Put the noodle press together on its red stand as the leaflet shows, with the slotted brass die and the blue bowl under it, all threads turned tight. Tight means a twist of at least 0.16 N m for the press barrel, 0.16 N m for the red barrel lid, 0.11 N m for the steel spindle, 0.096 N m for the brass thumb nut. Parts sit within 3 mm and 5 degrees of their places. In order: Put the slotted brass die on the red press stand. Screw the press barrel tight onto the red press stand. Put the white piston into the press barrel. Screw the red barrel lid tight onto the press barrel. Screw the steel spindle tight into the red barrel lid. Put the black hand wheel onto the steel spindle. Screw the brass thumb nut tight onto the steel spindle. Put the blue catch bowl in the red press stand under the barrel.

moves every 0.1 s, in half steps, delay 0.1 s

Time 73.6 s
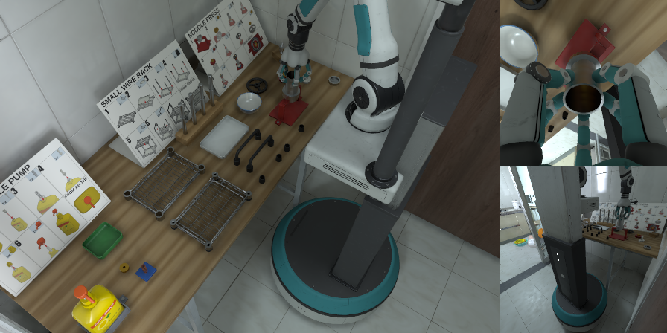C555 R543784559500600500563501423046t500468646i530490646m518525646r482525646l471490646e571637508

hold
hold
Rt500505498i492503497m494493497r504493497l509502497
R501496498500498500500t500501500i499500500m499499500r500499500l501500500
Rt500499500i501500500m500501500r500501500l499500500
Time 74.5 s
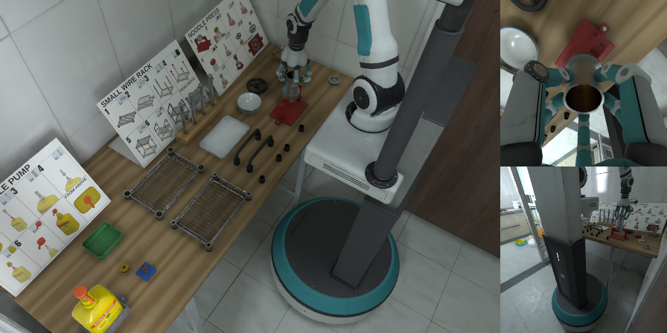C555 R543784558500600500565500424050t500466646i532490646m520526647r481526646l469490647e571637508

R503498500500444500500t500498500i502499500m501502500
R501498498500424500500t500499500m501502500r498502500
R501498498500412500500m501502500l498500500
R503500500500408500500t500499500r499501500
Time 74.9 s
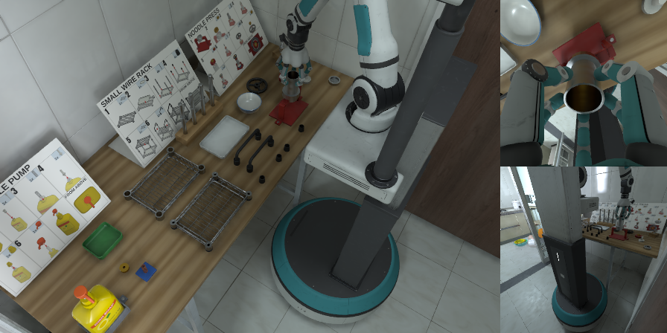C555 R543784558500600500592500462055t500464646i534489646m521528647r479529646l466489647e571637508

R503500500500408500500i501500500r499501500l499500500
R503498500500406500500
R501498498499412502500t500500501
R501498498499446502500
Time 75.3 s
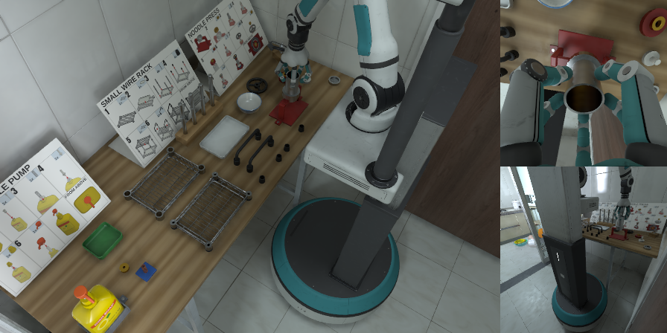C555 R543784559500600500595500530057t500463646i535489646m522530647r478530646l465489647e571637508

R503498500500482500500
hold
hold
Rt500503500i499500501m499498500r501499501l502501500
Rt500506500i496501501m497496500r503497501l505502500
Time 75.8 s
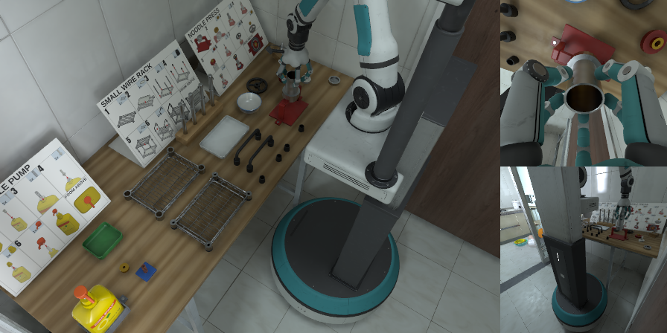C555 R544784559500600500589500545057t500463647i535489646m522530647r478530646l465489647e571637508

Rt500506500i496501500m497496500r503496500
R501500498500502500500t500506500i494502500m497496500r504495500l505501500
R501500498500506500500t500501500i494502500m499499500r504495500l505501500
R501498498500514500500t500503499i499500499m499498499r501499499l501500499
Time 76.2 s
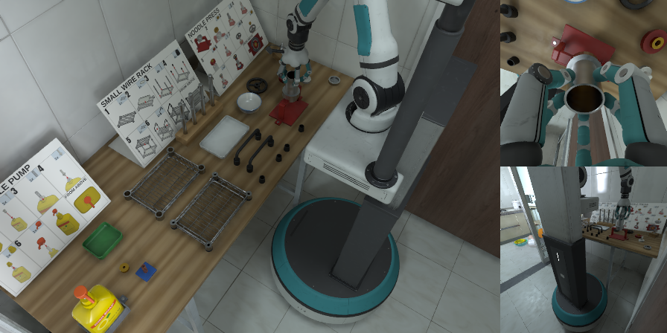C555 R543784558500600500590500544049t500468648i532490647m520527647r481526647l470491647e571637508

R503500500500532500500t500507497i493502497m495493497r504494497l506502497
R503500500500552500500t500511495i487504494m491488494r507489494l512503494
R503498500502570501500t500514495i484506493m489486493r509486493l516505494
R503498500502580501500t500513495l515504494
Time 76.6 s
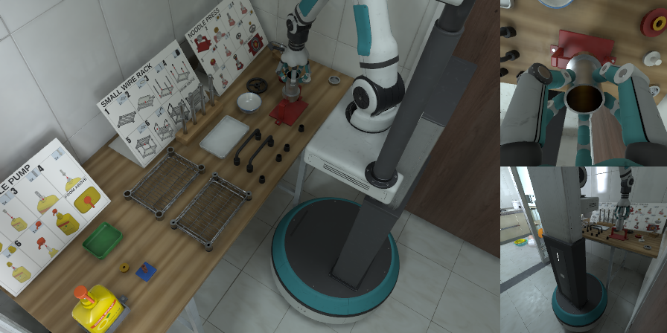C555 R543784558500600500599500515047t500469647i531490647m519526647r482525647l471491646e571637508

R503498500500576500500
R503498500500564500500
R503498500500552500500
R503498500500540500500i486508494m487489494r506485494l516500494
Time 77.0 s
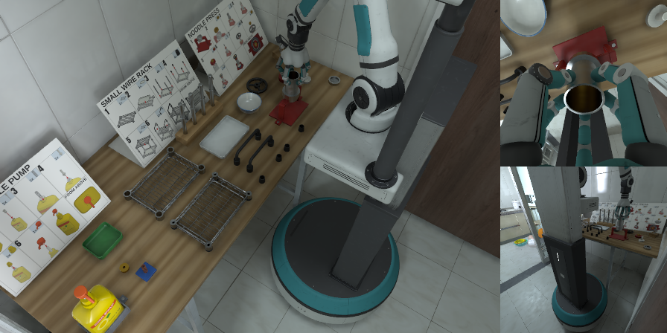C555 R543784558500600500593500464046t500469647i530488646m521524646r484526646l471493646e571637508

R503498500500524500500i487510494r505484494l516499494
Ri488512494m484492494r503483494l517497494
Ri488513494r502482494l517496494
Ri489514494m483493494r501482494
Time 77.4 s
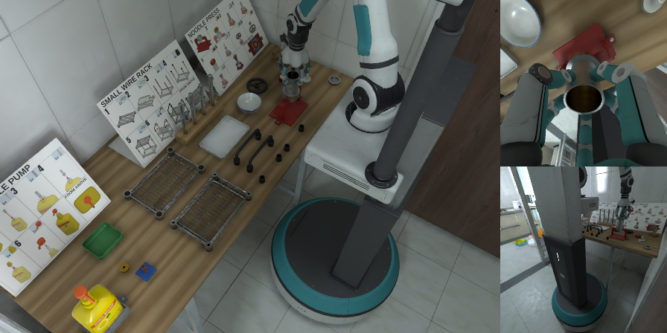C555 R543784559500600500588500452046t500469647i529487646m522522646r486527646l470493646e571637508

Rt500510496i490507495m490492495r504488495l512500495
Rt500503499i497503499m496498499r501495499l504500499
R503498497500506500500t500499500i500499500m501500500r500501500l500501500
Ri500499500m500501500l499501500
Ri501500500m500501500r499500500
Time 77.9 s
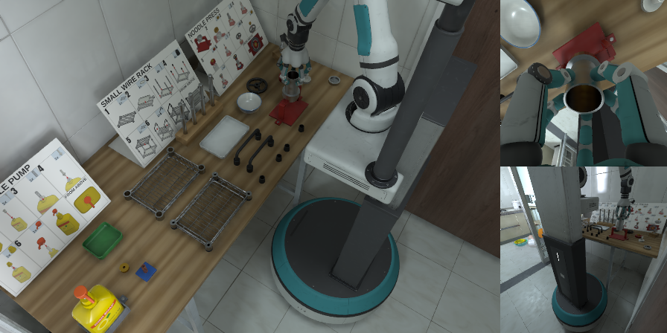C555 R543784558500600500587500451049t500467647i530486647m523523647r486529647l469492647e571637508

Rt500499500i501500500m500501500r499500500l499500500
R503498500t500497500i503500500m501503500r497502500l497499500
Rt500495500i505500500m501506500r495503500l495498500
Rt500496499i505501500m500505500r495502500l497497500
Rt500498499i502502500m498503500r496500500
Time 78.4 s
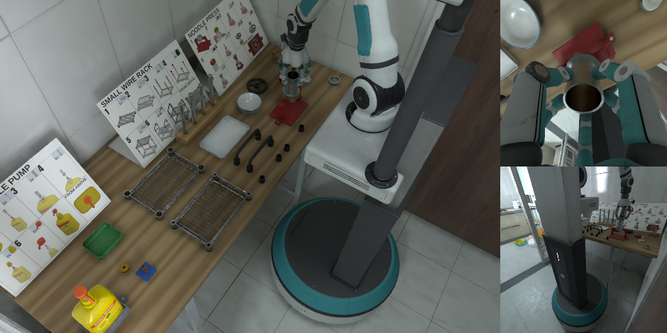C555 R544784558500600500587500450055t500464647i533486647m524526647r483530647l466492647e571637508

hold
Rt500501500m498501500l500499500
Ri500501500
Rr499500500
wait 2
R502472501
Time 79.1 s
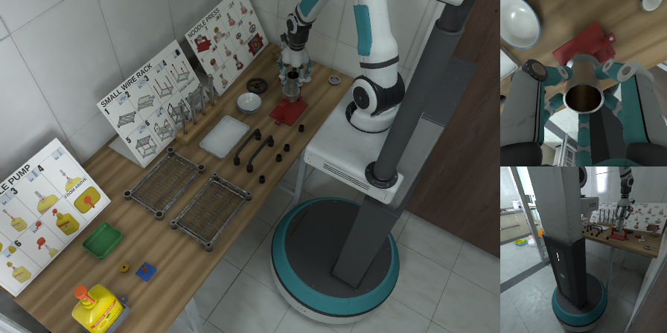C555 R543784559500600500587500450058t500463647i536488647m522530647r478530647l465489647e571637508

R505448507500494500500
R517440527500470500500
R530450552500444500500
R536468573500426500500
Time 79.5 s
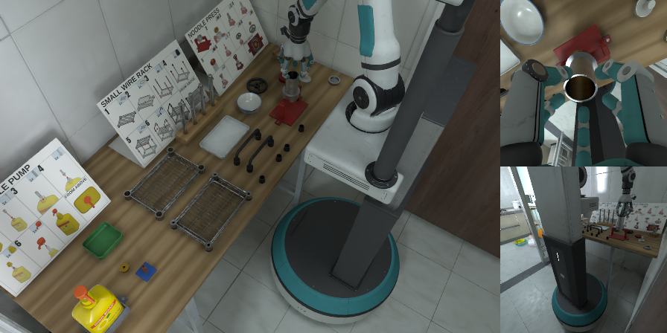C555 R545775561500600500591500459058t500463647i536488647m522530647r478530647l465489647e575634504

R539488578500418500500
R539512576500414500500
R536532570500412500500
R532552562501410498500
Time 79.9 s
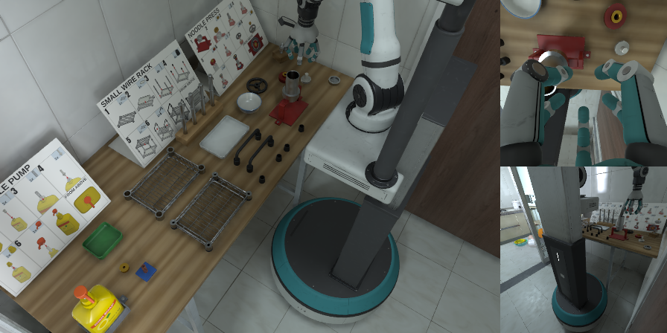C555 R553772577499600500599501517058t500463647i536488647m522530647r478530647l465489647e578637511

R529566557503408500500
R528574554502408501500
R528576554500408500500
R530574552503408500500
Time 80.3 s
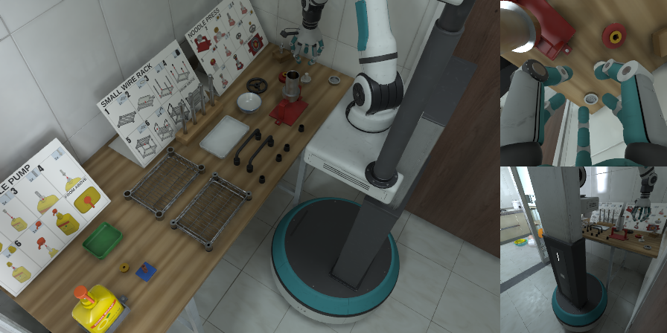C555 R559786591499600499566501576058t500463647i536488647m522530647r478530647l465489647e577647526

R528570548503414500500
R521560540503424500500
R513548526502442501500
R507532511502462501500
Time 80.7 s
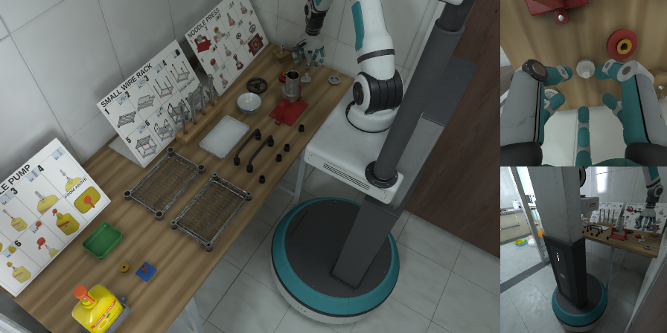C555 R564802602500600500507500600058t500463647i536488647m522530647r478530647l465489647e578660539

R504514501501482498500
R501500498
hold
hold
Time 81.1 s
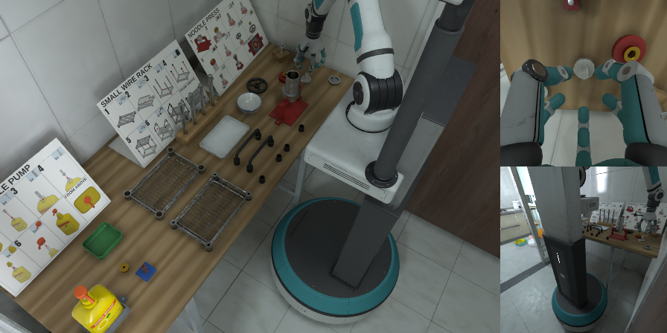C555 R565806603500600500490500599058t500463647i536488647m522530647r478530647l465489647e578664541

hold
hold
R500498497
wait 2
R501516498t500501500i499501500m499499500r501499500l501500500
R501536498t500505500i495502500m497496500r503496500l505502500
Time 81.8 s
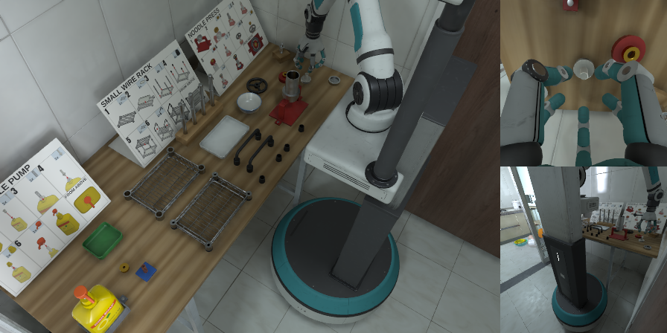C555 R565807603500600500490500599058t500463647i536488647m522530647r478530647l465489647e578664541

R501548498t500508500i492503500m495493500r505493500l508503500
R500548500t500510500i490503500m497495500r506491500
R500538500502500501500t500505500i494502500m497495500r503495500l506502500
R500526497t500501499i498500499m499498499r501498499l502500499
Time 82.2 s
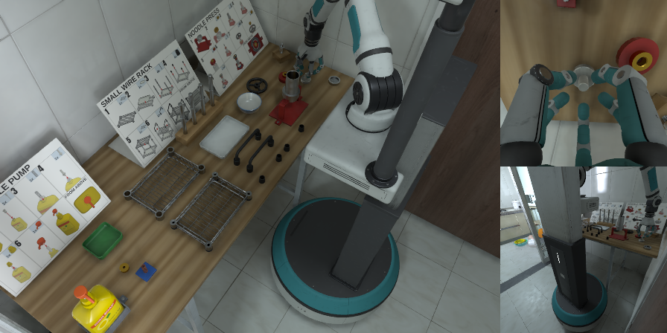C555 R565817604500600500490500599041t500472647i527491647m518524647r483523647l472491647e577670545

R503512497t500504498i494502497m495493497r504495497l507502497
R501502498t500502500i498501500m499499500r502498500l502500500
Rt500501500i499501500m499499500r501499500l501500500
Rt500503499i494502498m496495498r504495498l506502498
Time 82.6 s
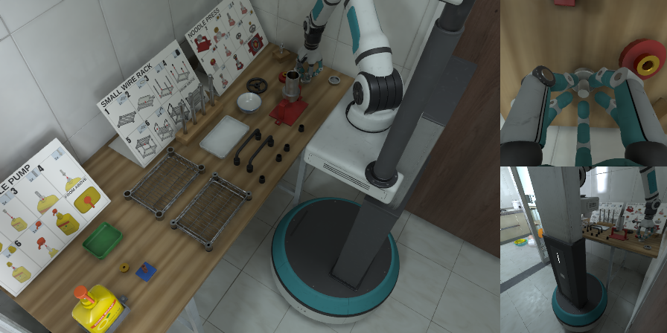C555 R565820604500600500490500599033t500475646i523493646m515520646r486520646l476492646e577673547

Rt500500501i500500501m500500501r500500501l500500501
Rt500503501i497501501m498498501r502498501l502501501
Rt500503501m499499501r501498501l501501501
Rt500505500i496501500m497497500r503496500l504501500
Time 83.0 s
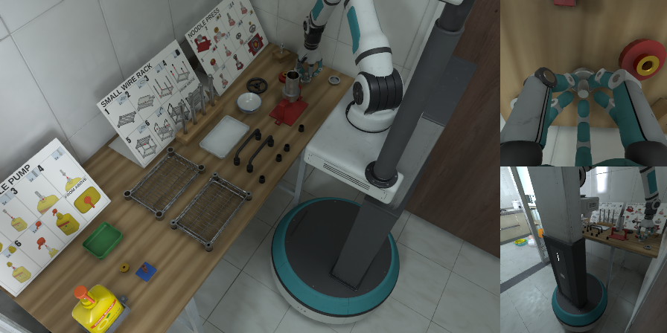C555 R565820604500600500490500599029t500477647i521493647m513519647r487518647l478493646e577673547

Rt500505500i495501500m497496500r503496500l504501500
Rt500505500i495501500m498496500r503496500l504501500
Rt500505500i495501500m497496500r503496500l504502500
Rt500505500i495502500m497496500r503496500l504502500
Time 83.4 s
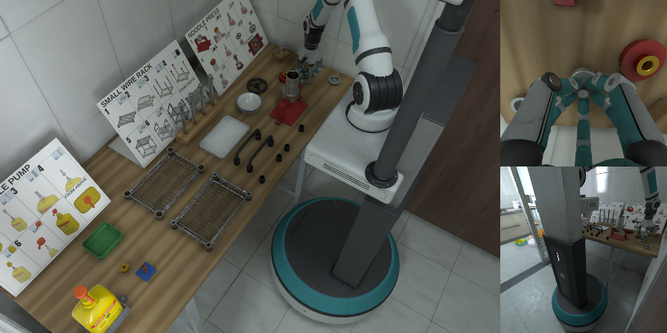C555 R565820604500600500490500599018t500483647i516495647m511514647r490513647l483494646e577673547

Rt500505500i495502500m497496500r503496500l504502500
Rt500500499i495502500m497496500r500499500l505501500
Rt500499499i500500499m500499500l505501500
Rt500505497i494502496m497496497r504494496l504501497
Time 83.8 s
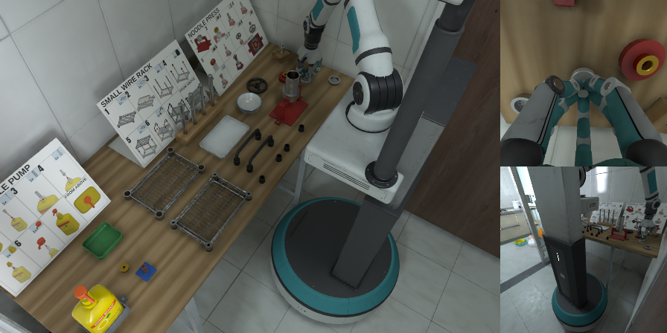C555 R565820604500600500490500599013t500485647i513496648m508512648r491512648l486496647e577673547

Rt500509497i490503494m494492495r507490494l508503495
Rt500510496i487504493m493490493r508489493l510503493
R500494497t500507497i490503495m494492495r507491495l508502495
R499470494
R498440490t500507496r507491494
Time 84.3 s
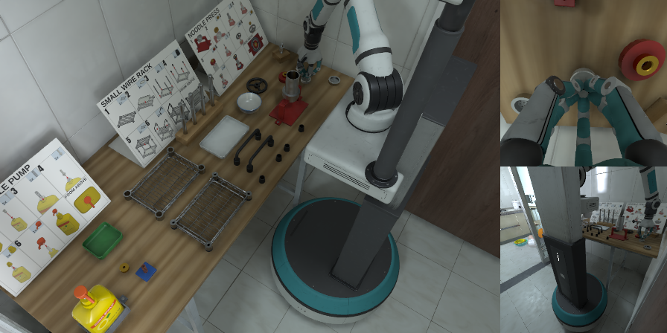C555 R565819603500600500490500599011t500487647i513496647m508511647r492511647l487496646e577673547

R489414473t500508496i490504494m494492494l509503495
R480398455r507490493
R473392442i489504494m494491494
R469392436t500509495i488504493m493490493r508489492l510503494
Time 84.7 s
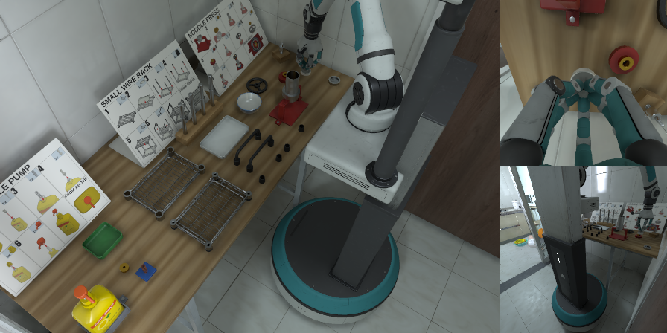C555 R562800597500600501490499599011t500487647i513496647m508511647r492511647l487496646e577659538

R469394434t500510495i487504493r509488492l511503494
R469394431
R467398427
R465404423t500510494i487504492
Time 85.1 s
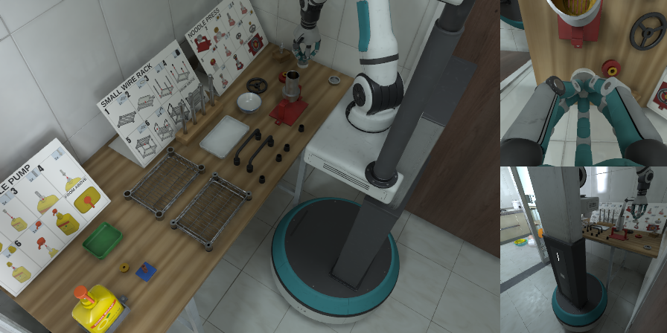C555 R555777582500600501490499599011t500487647i512496647m508511647r492511647l487496646e577642519

R458424415
R457444411
R463466421
R474482443
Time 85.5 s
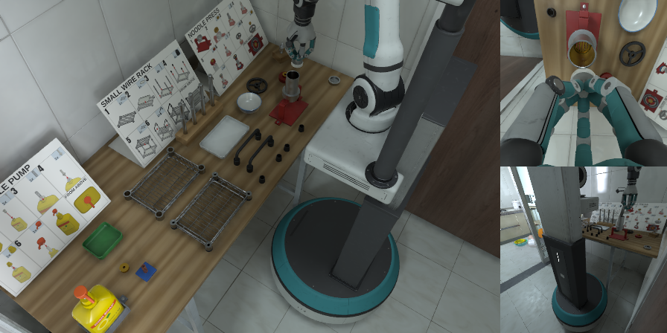C555 R546762564500600501490499599011t500487646i512496647m508511647r492511647l487496646e579631498

R487494469
hold
hold
hold
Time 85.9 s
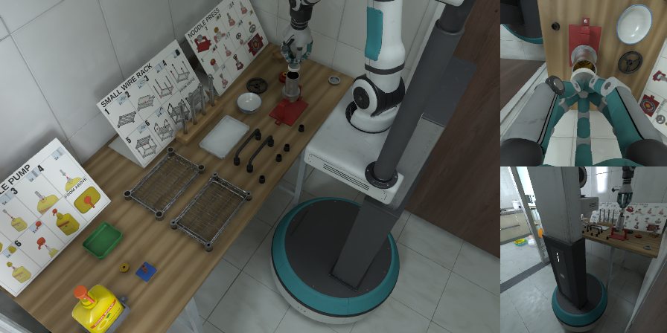C555 R543761558500600501490499599011t500487646i512496647m508511647r492511647l487496646e580629493

hold
Rr509487491l510504494
R502498501
hold
R502500501
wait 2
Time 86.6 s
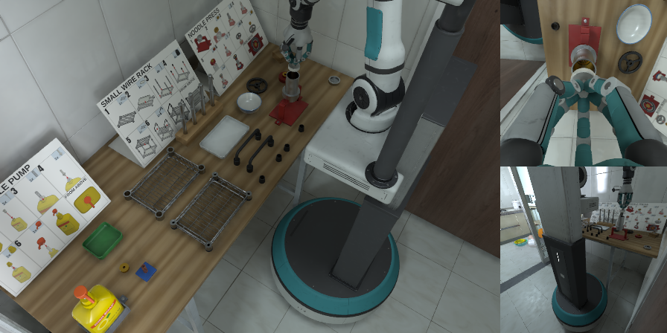C555 R543761559500600500490500599011t500487646i512496647m508511647r492511647l487496646e580629493

hold
R501520498
R503540500500498500500
R503542500500494500500
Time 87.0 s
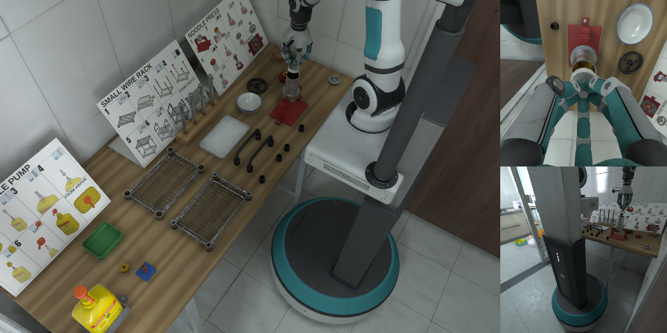C555 R543764558500600500490500599011t500487646i512496647m508511647r492511647l487496646e579630494

R503528500500484500500t500511494i488504493l509503495
R501518498500460500500
R501514498500438500500
R501512498502428501500
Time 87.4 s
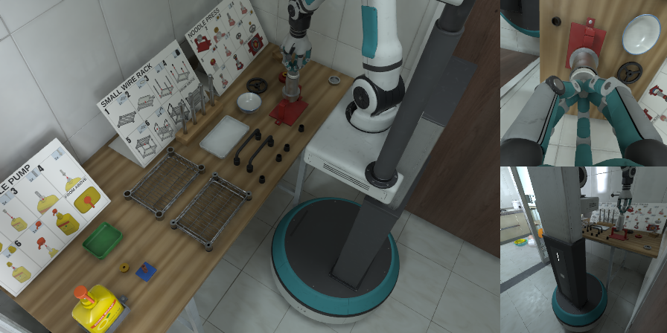C555 R543771559500600500469500595011t500487646i512496647m508511647r492511647l487496646e577632499

R503512500502428501500
R503514500500438500500
R501518498500454500500
R501524498500474500500
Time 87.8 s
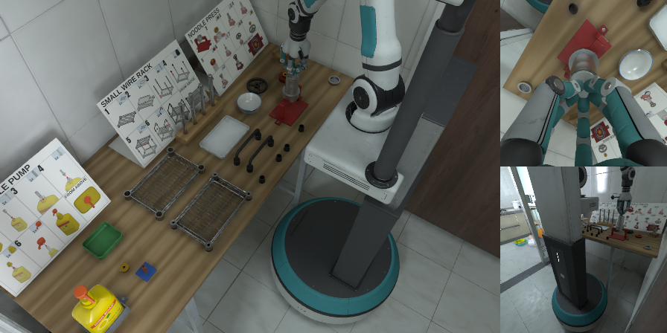C555 R543774559500600500427500569011t500487646i512496647m508511647r492511647l487496646e576633501

R501528498
R502518501
hold
hold
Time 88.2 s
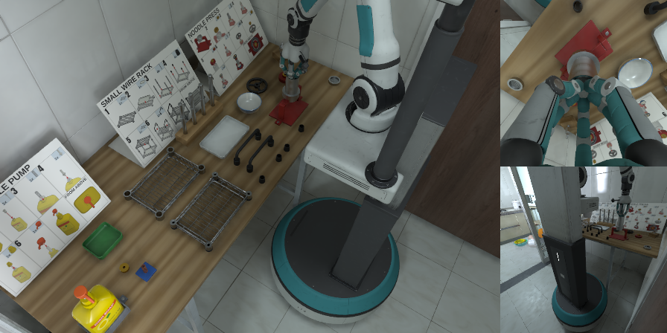C555 R543779559500600500422500563011t500487646i512496647m508511647r492511647l487496646e573635505

hold
Rt500506497i494502497m497495497r505493496l504502498
Rt500500499i499500500m500499500r500499500l501500500
Rt500499500i501500500m500501500r500501500l499500500
Rm500501500r500501500
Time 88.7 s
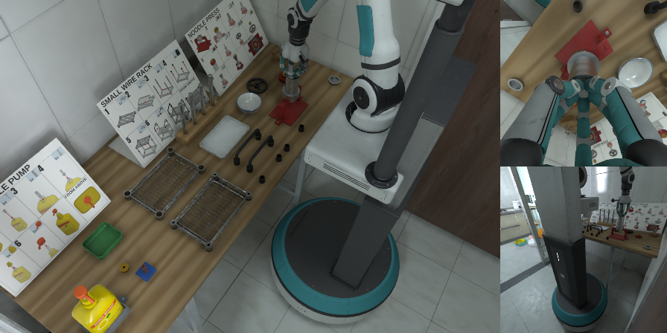C555 R543779559500600500423500563012t500486647i513496647m508512647r491512648l486496647e574635505

Rt500499500i501500499m500501499r500501499l499500499
Rm501501499r499501499
Rt500495499i505498499m503503499r497504499l496498499
Rt500492500i508497500m505506500r495506499l492497500
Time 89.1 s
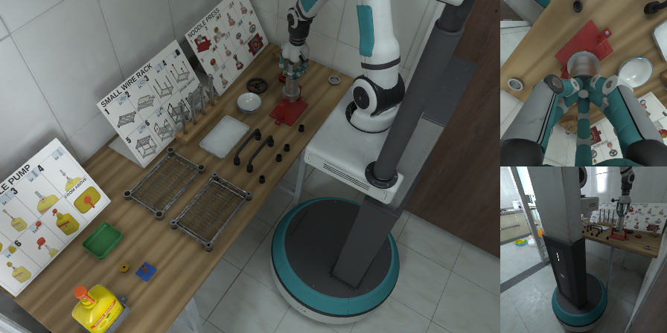C555 R543779559500600500423500563015t500485647i515496647m509513647r491513647l485496646e574635505

Rt500490500i510496500m506508500r494508500l490496500
Rt500488501i511496501m507509501r492511501l488496501
Rt500484501i515495501m509513501r490514501l485495501
Rt500480501i518494501m512516501r488517501l481494501
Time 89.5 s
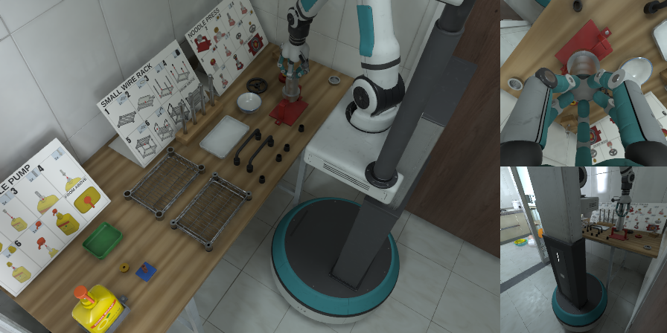C555 R543778559500600500423499563030t500478645i522493646m514519645r486519645l477493645e574635505

Rt500479500i522493500m512517500r487517500l479493500
Rt500489500i521493500m507510500r493509500l488496500
Ri508497500r497504500l495498500
Rt500500501i501500501l500500501
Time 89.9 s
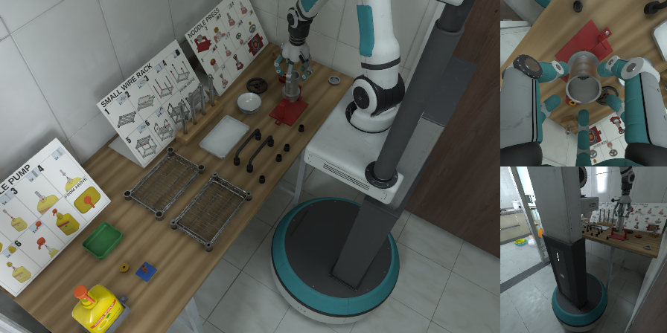C555 R543779559500600500423500563074t500454646i543486646m526536646r473537646l456486646e574635505

Ri497501500
Ri497501500
Rl501500500
hold
hold
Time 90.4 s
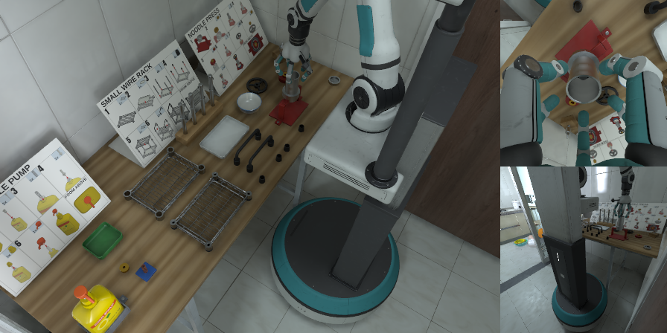C555 R543779559500600500423500563075t500454647i543486646m527537646r473537646l456486647e574635505

hold
R501490498
R502472501
R499464514
R492466535
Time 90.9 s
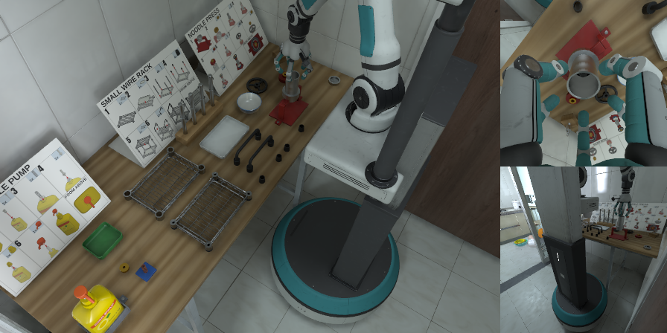C555 R543775559500600500423500563075t500454647i543486646m527537646r473537646l456486647e574634503

R490474544
R491484539
R494490526
hold
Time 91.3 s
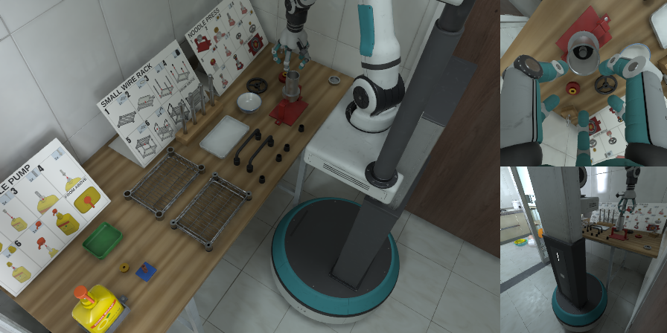C555 R541770568500600500423500563075t500454647i543486646m527537646r473537646l456486647e575634504

hold
hold
R503500500
R504500511500488500500
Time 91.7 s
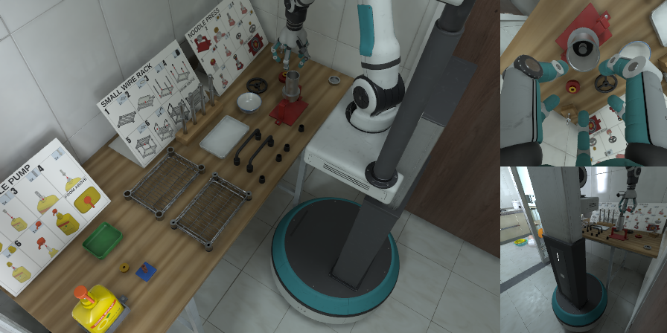C555 R541770568500600500423500563075t500454647i543486646m527537646r473537646l456486647e574635505

R503500531500466500500
R504502552500442500500
R505506571500422500500
R505518576500410500500
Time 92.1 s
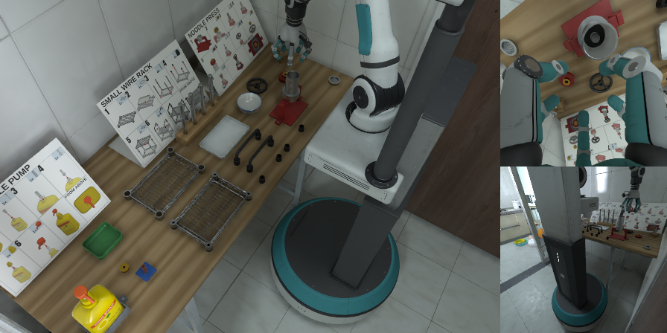C555 R541771577500600500407500536075t500454647i543486646m527537646r473537646l456486647e574637509

R504540568500404500500
R503560559502402501500
R504572549502400501500
R503576544503400500500
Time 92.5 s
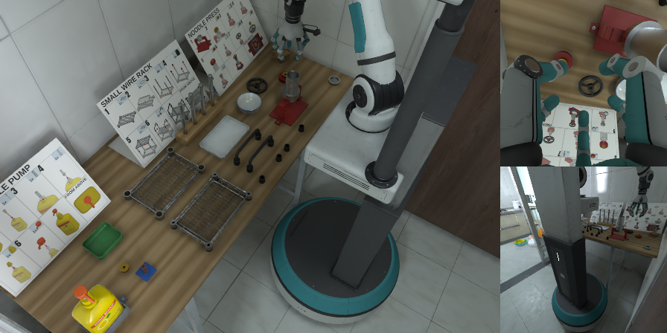C555 R541781591500600499406499465075t500454647i543486646m527537646r473537646l456486647e571646522

R503578544503400500500
R503578544502400501500
R503576541502402501500
R503570538502408501500
